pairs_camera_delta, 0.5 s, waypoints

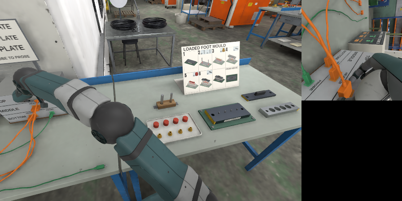R -530 -10 632, -12 10 99, -96 23 -14, 23, tips 18 21 124, 15 74 125, 6 45 64. Base. Head -15 42. Camera 575, 0 -74 -67

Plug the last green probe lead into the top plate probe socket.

position x=+16 y=-20 z=-116 rotation rx=+0.4 ry=-3.5 rz=-2.9 grip=+4 thumb thumb_x=-3 thumb_y=-4 thumb_z=+1 index index_x=+0 index_y=+2 index_z=+0 middle middle_x=+0 middle_y=-1 middle_z=+11 | base forward=+0 left=+0 turn_left=+0.0 | head pan=+0.1 tilt=-0.2
